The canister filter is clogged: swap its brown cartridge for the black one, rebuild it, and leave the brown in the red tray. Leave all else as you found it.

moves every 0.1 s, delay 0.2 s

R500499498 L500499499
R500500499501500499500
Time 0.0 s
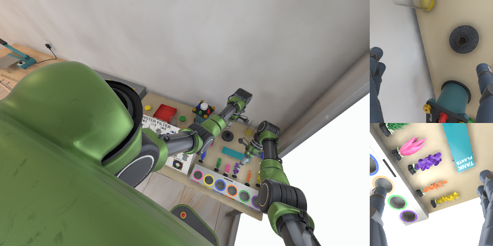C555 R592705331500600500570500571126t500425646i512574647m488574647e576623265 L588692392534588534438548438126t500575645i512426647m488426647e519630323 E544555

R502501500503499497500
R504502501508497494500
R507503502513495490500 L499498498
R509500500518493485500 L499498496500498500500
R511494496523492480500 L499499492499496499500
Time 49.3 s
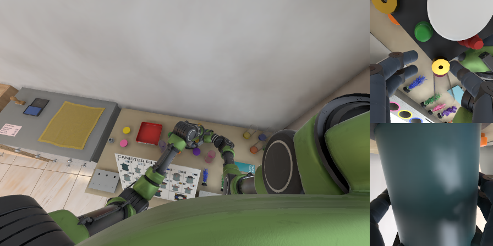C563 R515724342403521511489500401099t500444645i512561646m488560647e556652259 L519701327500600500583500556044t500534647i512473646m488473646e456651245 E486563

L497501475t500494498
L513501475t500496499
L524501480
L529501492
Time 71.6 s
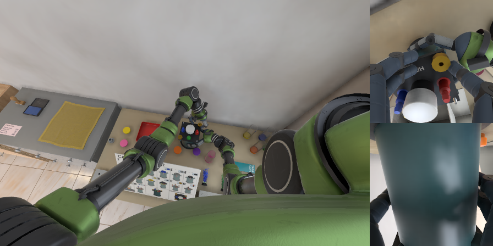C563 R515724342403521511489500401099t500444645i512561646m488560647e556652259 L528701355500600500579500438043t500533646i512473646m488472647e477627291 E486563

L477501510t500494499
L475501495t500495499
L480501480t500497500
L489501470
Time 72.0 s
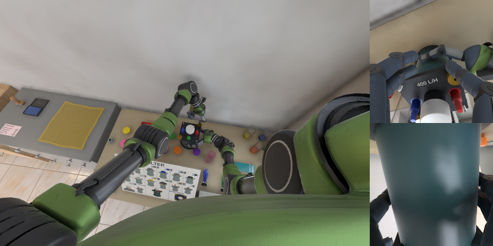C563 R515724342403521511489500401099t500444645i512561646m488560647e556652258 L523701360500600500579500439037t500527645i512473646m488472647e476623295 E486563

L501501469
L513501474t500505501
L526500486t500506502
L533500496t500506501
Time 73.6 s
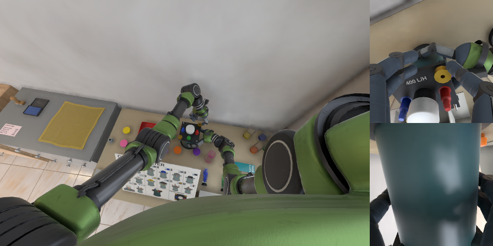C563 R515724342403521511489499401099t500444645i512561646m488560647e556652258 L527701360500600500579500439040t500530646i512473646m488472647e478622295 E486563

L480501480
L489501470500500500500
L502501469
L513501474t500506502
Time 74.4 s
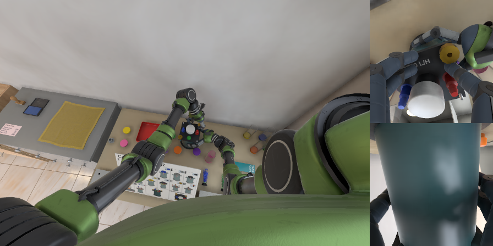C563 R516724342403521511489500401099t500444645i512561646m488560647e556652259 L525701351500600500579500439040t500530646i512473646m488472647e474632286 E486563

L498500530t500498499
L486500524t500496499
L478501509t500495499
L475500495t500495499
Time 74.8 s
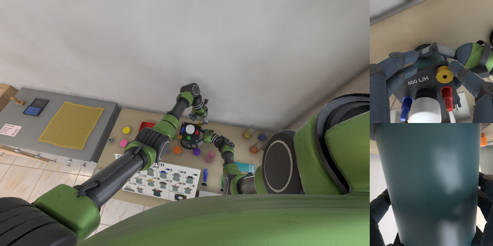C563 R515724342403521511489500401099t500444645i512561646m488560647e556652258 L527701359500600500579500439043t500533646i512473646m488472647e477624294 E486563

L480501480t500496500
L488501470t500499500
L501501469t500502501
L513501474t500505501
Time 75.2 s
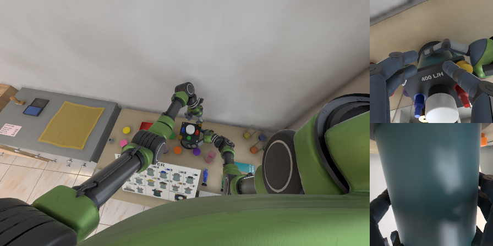C563 R516724342403521511489500401099t500444645i512561646m488560647e556652258 L521701357500600500579500439033t500523644i512473646m488472647e473629290 E486563

L527501486t500507502
L534501496t500507501
L528500502
hold
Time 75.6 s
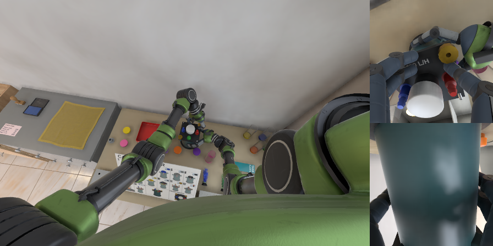C563 R516724342403521511489500401099t500444645i512561646m488560647e556652259 L526701351500600500579500439039t500529646i512473646m488472647e475632286 E486563

Lt500499500
Lt500498500
hold
hold
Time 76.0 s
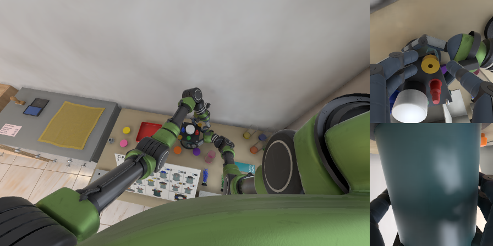C563 R515724342403521511489500401099t500444645i512561646m488560647e556652258 L530701351500600500579500439040t500529646i512473646m488472647e477630287 E486563

L496500515
L491501529
L484500534
L480500527
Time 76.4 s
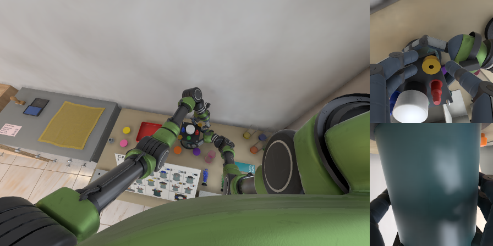C563 R516724342403521511489500401099t500444645i512561646m488560647e556652259 L530701353500600500579500439039t500529646i512473646m488472647e477629288 E486563

L475500511
L475500495t500498499
L480501480
L488501470
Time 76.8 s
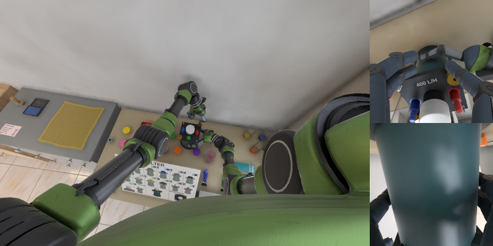C563 R515724342403521511489499401099t500444645i512561646m488560647e556652258 L524701360500600500579500439038t500528646i512473646m488472647e477622296 E486563

L501502469t500503501
L513501474t500506502
L522501489t500507502
L525501505t500507502
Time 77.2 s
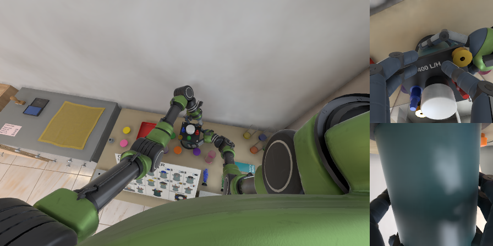C563 R516724342403521511489500401099t500444645i512561646m488560647e556652259 L521701353500600500579500439033t500523644i512473646m488472647e473631287 E486563

L520500520
L511500529
L498500530t500498499
L486500524t500495499
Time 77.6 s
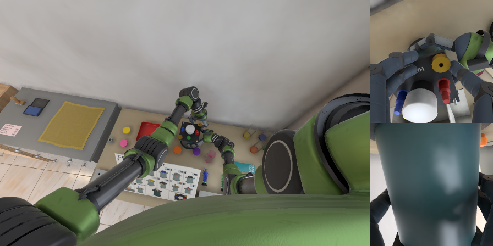C563 R515724342403521511489500401099t500444645i512561646m488560647e556652259 L527701354500600500579500439043t500533647i512473646m488472647e475630288 E486563

L478501510t500494499
L475500495t500495499
L480501480t500497499
L488501470
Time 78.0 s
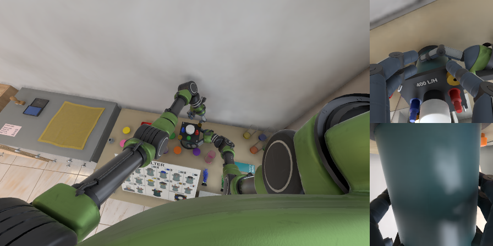C563 R515724342403521511489499401099t500444645i512561646m488560647e556652258 L524701360500600500579500439039t500529646i512473646m488472647e477622296 E486563

L501501469t500502501
L513501474t500505502
L527500486t500507502
L534500496t500506501
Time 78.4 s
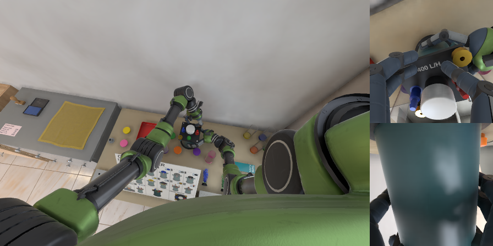C563 R516724342403521511489500401099t500444645i512561646m488560647e556652259 L521701353500600500579500439033t500523644i512473646m488472647e473631287 E486563

L528500502t500504501
hold
Lt500499500
hold
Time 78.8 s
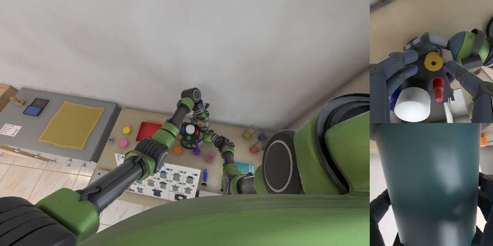C563 R515724342403521511489499401099t500444645i512561646m488560647e556652259 L529701351500600500579500439040t500530646i512473646m488472647e476631286 E486563

hold
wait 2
Lt500491500i500508501m500509500
Lt500487500i500511501m500513500
Lt500487500i500512500m500513500
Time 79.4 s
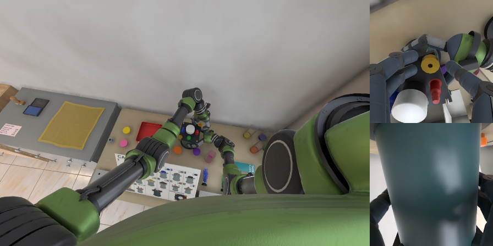C563 R516724342403521511489500401099t500444645i512561646m488560647e556652259 L530701351500600500579500439038t500528646i512474646m488473647e477630287 E486563

Lt500496499i500503499m500503499
Lt500493497i500505498m500505498
Lt500488494i500509496m500508496
L500500500500496500500t500487494i500510496m500510496
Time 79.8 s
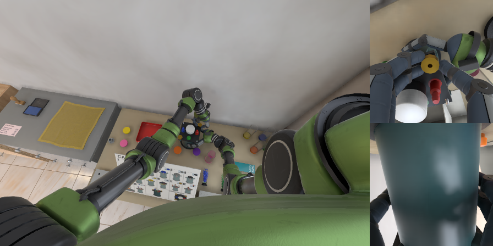C563 R516724342403521511489500401099t500444645i512561646m488560647e556652259 L530701351500600500579500439019t500519646i512482647m488482647e477630287 E486563

L500499500500489500500t500488495i500511496
L500499501500481500500
L500498501500477499500t500489496
L500498501500479499500
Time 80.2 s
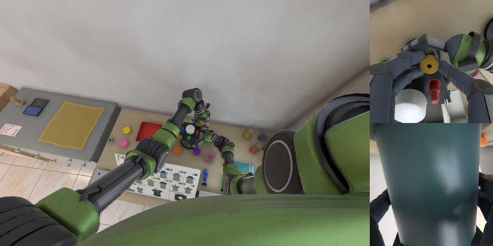C563 R515724342403521511489500401099t500444645i512561646m488560647e556652259 L530701351500600500583500444016t500516644i512483646m488483646e476631285 E486563

L499497500
L499496500500493500500
hold
hold
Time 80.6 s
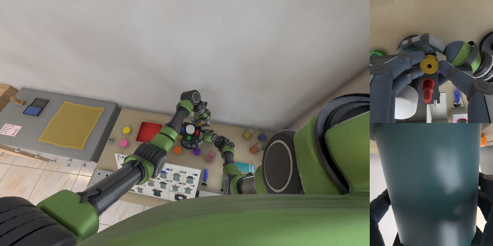C563 R516724342403521511489500401099t500444645i512561646m488560647e556652259 L530700351500600500592500461016t500516644i512483646m488483646e474634283 E486563

hold
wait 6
L500497500
L500493500
L499486500
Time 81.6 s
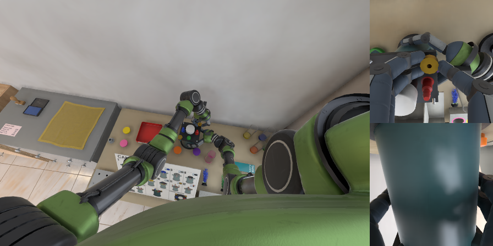C563 R516724342403521511489500401099t500444645i512561646m488560647e556652259 L530700351500600500593500463016t500516644i512483646m488483646e474634282 E486563

L498481500
L494476499502501499500
L487474497504501498500
L473475493507502496500
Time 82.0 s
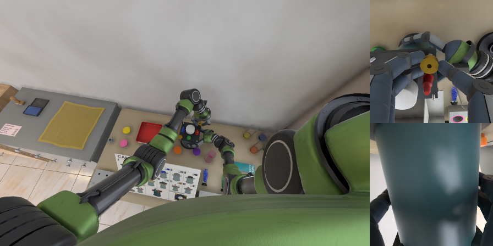C563 R516724342403521511489500401099t500444645i512561646m488560647e556652259 L530696351500600500593500463016t500516644i512483646m488483646e474635281 E486563

L460478489511502495500
L446485485515503494500
L437492482517504494500
L432497481518504495500
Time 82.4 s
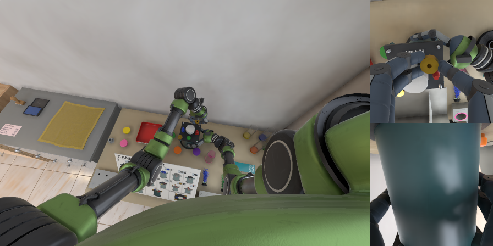C563 R515724342403521511489500401099t500444645i512561646m488560647e556652258 L524688350504600506592499462016t500516644i512483646m488483646e468640275 E486563

L431499481518504497500
L432500481516504499500
L432501481515503502500
L432501482512503504500
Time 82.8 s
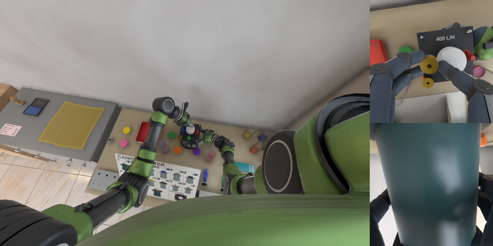C563 R516724342403521511489500401099t500444645i512561646m488560647e556652259 L501686344512595527590501457016t500516644i512483646m488483646e454650253 E486563

L432501482509503506500
L432501483506503508500
L432504483502502510500
L433511484499502510500
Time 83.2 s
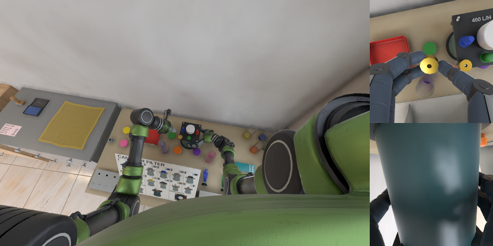C563 R516724342403521511489500401099t500444645i512561646m488560647e556652259 L479686339510591540589510455016t500516644i512483646m488483646e449652240 E486563

L435519485495502510500
L439530486493502509500
L443539487490502509500
L447546488489502507500
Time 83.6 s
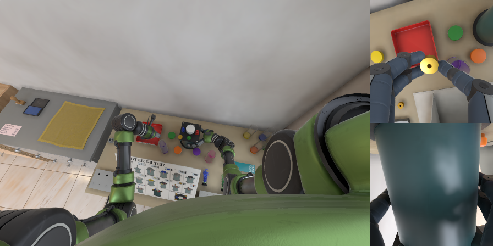C563 R516724342403521511489500401099t500444645i512561646m488560647e556652259 L461688335503592540586518453016t500516644i512483646m488483646e449652237 E486563

L449549489488502506500
L450550489487503505500
L450550490486503503500
L451551490485503502500
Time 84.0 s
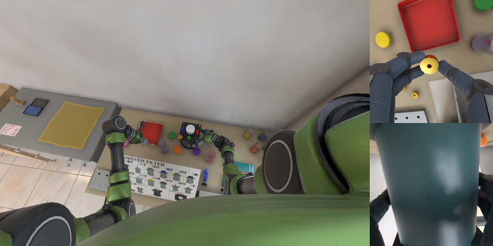C563 R516724342403521511489500401099t500444645i512561646m488560647e556652259 L443702331496595530584520449016t500516644i512483646m488483646e448652239 E486563

L452552490485503500500
L456553491486503499500
L462552492488502499500
L473548494491502499500
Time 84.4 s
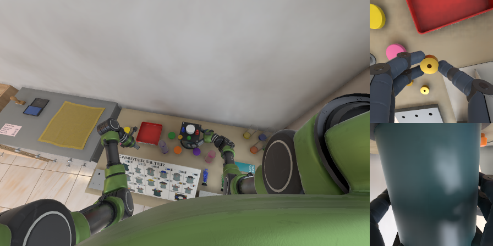C563 R516724342403521511489500401099t500444645i512561646m488560647e556652259 L425720327495599514581512443016t500516644i512483646m488483646e442650251 E486563

L483541495
L492530497t500490497i500511496m500510497
L498522497498500500500
L500515498
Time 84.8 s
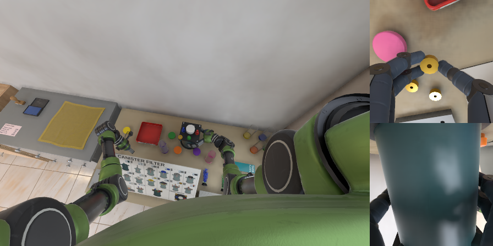C563 R516725343403521511489500401099t500444645i512561646m488560647e556652259 L416734325496600505580506440016t500516644i512483646m488484646e436647261 E486563

hold
hold
hold
hold
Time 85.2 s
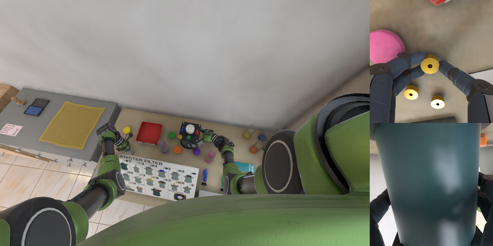C563 R515725343403521511489500401099t500444645i512560646m488560647e555652261 L415738326496600504580506440016t500517645i512483646m488484646e435647264 E486563

Lt500491497i500508498m500507498
L501503498t500497499i500503499m500502499
Lt500501500i500499500m500499500
L501501498t500502500i500498500m500498500
L503495499500500500500t500503500i500497500m500497500
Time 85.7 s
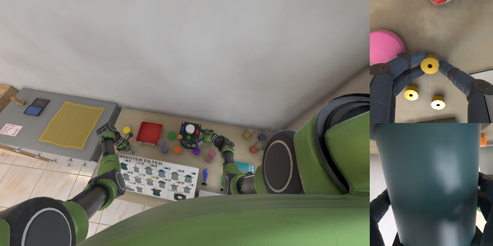C563 R515724343403521511489500401099t500444645i512560646m488560647e555652261 L415738326496600504580506440018t500518645i512483647m488483646e435647263 E486563

L506486499501500500500t500504500i500496500m500496500
L514471499504499501500t500508500i500492500m500492500
L523457499508498502500
L533445500513497502500m500495500
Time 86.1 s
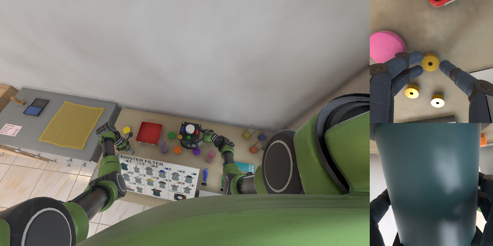C563 R515724343403521511489499401099t500444645i512561646m488560647e556652259 L416735326496600506580507440025t500522645i512479647m488480646e437648259 E486563

L541439502516497502500
L546439502517497501500
L548440503517497500500m500499500
L549443504516497497500
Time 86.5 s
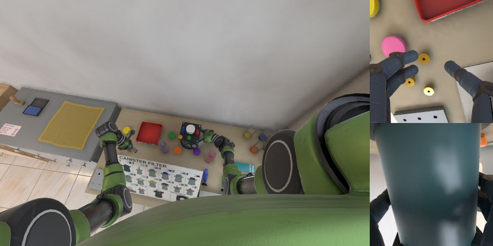C563 R516724342403521511489500401099t500444645i512561646m488560647e557652259 L425721325493598516581515444037t500528645i512473647m488474647e444651247 E486563

L551447504515497495500
L554457504513497493500
L556469505510497492500
L558482506506498491500
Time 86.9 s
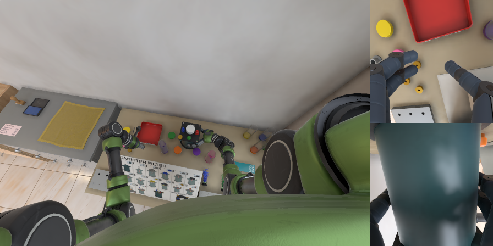C563 R516724342403521511489500401099t500444645i512561646m488560647e556652259 L439703327494594533583523450038t500528645i512473647m488473647e449652234 E486563

L558492506502498491500
L557498507498498491500
L557500507494498492500
L557500508489497493500
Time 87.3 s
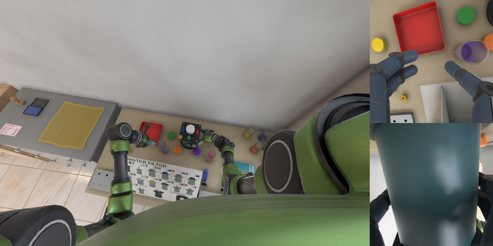C563 R516724342403521511489500401099t500444645i512561646m488560647e556652259 L460694328501591541587519454038t500528645i512473647m488473647e449652229 E486563

L558500508485497495500
L558500508482497497500
L558500508480497499500
L555499508479496502500
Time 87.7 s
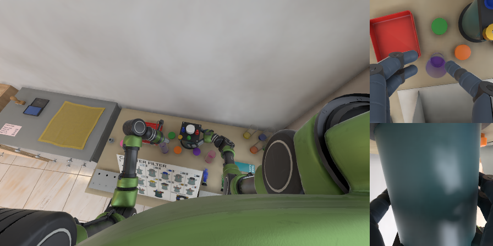C563 R516724342403521511489500401099t500444645i512561646m488560647e556652259 L476694330506595532589509456038t500528645i512473647m488473647e449652235 E486563

L551500508480496504500
L541502506483497504500
L530506504488498503500
L517514502493499502500
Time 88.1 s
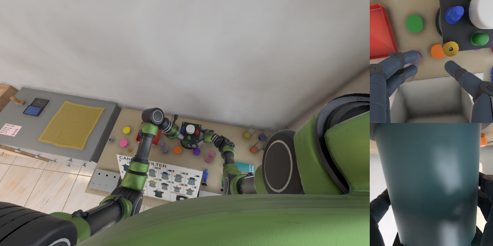C563 R516724342403521511489499401099t500444645i512561646m488560647e556652259 L495694331503600508591501459038t500528645i512473647m488473647e455650254 E486563

L508521501
L502522500
L500519501
hold
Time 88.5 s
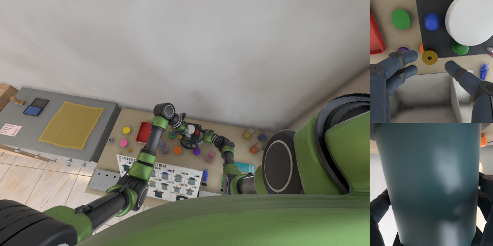C563 R516724342403521511489499401099t500444645i512561646m488560647e556652259 L501698331500600500592500460038t500528645i512473647m488473647e457648257 E486563

hold
hold
L500501500
L500501500
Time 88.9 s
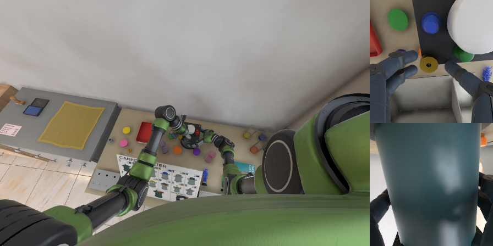C563 R516724342403521511489499401099t500444645i512561646m488560647e556652259 L501702332500600500592500460038t500528645i512473647m488473647e457648257 E486563

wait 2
L491500515
L483500528t500501500
L476500532
L474500523
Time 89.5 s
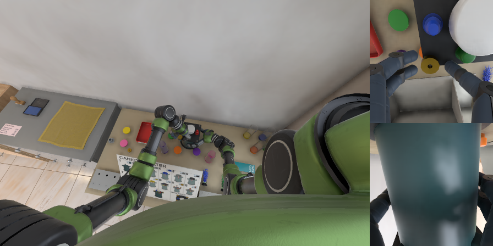C563 R516724342403521511489500401099t500444645i512561646m488560647e556652259 L499702335500600500592500460038t500528645i512473647m488473647e457648260 E486563

L473500506t500496500
L476500489t500495500
L484500475t500495500
L495501466
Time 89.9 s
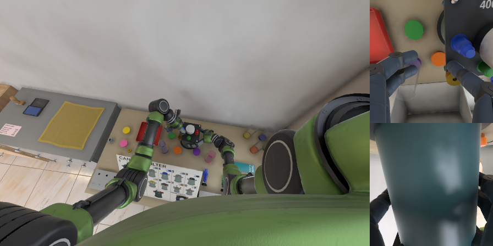C563 R515724342403521511489499401099t500444645i512561646m488560647e556652258 L492702340500600500592500460040t500530646i512473647m488473647e456647263 E486563

L508502468
L519502478t500506501
L524501495t500507501
L523500511t500508501
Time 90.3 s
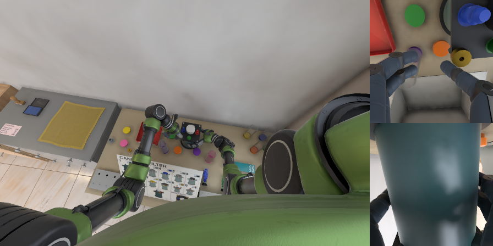C563 R516724342403521511489500401099t500444645i512561646m488560647e557652259 L492702331500600500592500460032t500522645i512473647m488473647e455649255 E486563

L515500524t500507501
L505500533t500504500
L492500530
L482500522t500495499
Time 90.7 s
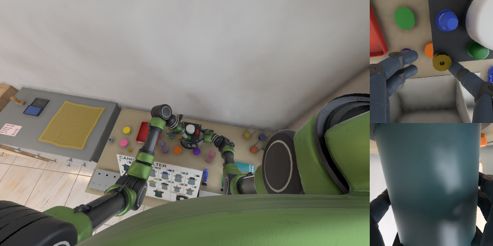C563 R516724343403521511489500401099t500444645i512561646m488560647e556652259 L497702334500600500591500459044t500534646i512473647m488473647e456649258 E486563

L477500505t500493499
L477500490t500491499
L485500475t500491499
L494501466t500494499
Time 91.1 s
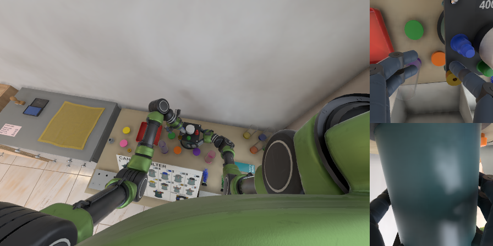C563 R515724342403521511489499401099t500444645i512561646m488560647e556652258 L492702340500600501592500461041t500531646i512473647m488473647e455647263 E486563

L508501468499501500500
L518502477t500504502
L524501494t500506502
L524501510t500508502
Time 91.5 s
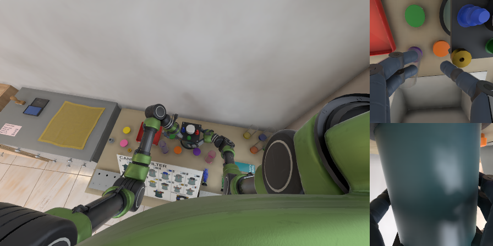C563 R516724342403521511489500401099t500444645i512561646m488560647e557652259 L491702332500600500592500460031t500521644i512473647m488473647e454649257 E486563

L516500524t500508502
L506499534t500506501
L492500532
L482500522t500496499
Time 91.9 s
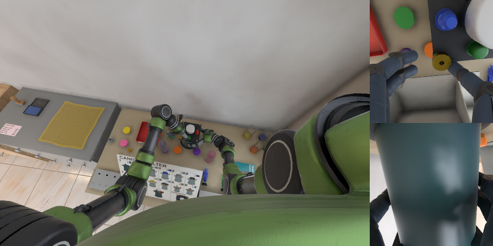C563 R516724343403521511489500401099t500444645i512561646m488560647e556652260 L497702334500600499591500459043t500533647i512473647m488473647e456649258 E486563

L476500505t500493499
L477500489t500492499
L485501476t500493499
L495501466t500496499
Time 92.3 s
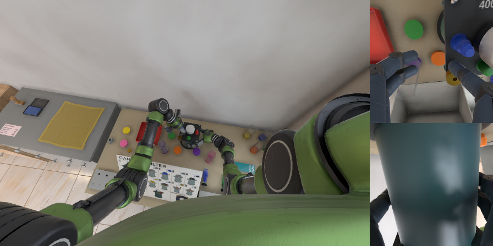C563 R515724342403521511489499401099t500444645i512561646m488560647e556652258 L492702340501600500592499460042t500532646i512473647m488473647e456646264 E486563

L508501468
L519501477t500505501
L524501494t500507502
L524501511t500508502
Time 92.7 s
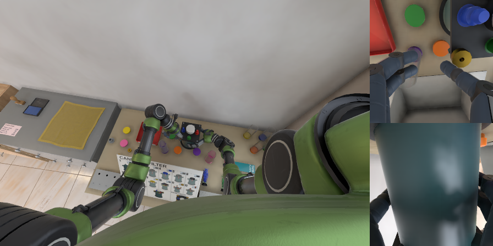C563 R516724342403521511489500401099t500444645i512561646m488560647e557652259 L492702331500600500592499460031t500521644i512473647m488473647e455649255 E486563

L515500524t500508502
L505499533t500505501
L492500531
L482500522t500496499
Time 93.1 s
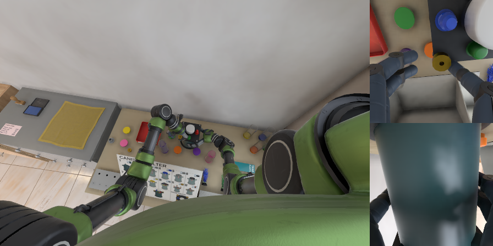C563 R515724343403521511489499401099t500444645i512561646m488560647e556652259 L497702335500600499591500459045t500535647i512473647m488473647e456648261 E486563

L477500505t500493499
L477500490t500492498
L485500475t500491498
L494501466
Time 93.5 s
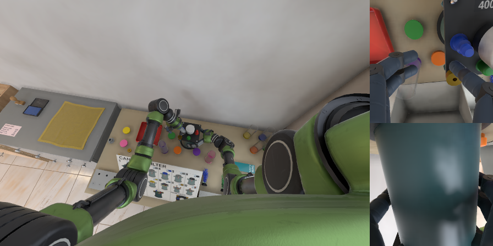C563 R515724342403521510489499401099t500444645i512561646m488560647e556652258 L492701340501600500592499461042t500532646i512473647m488473647e455647263 E486563

L508501468
L519502477
L524501494t500506502
L524501510t500508503
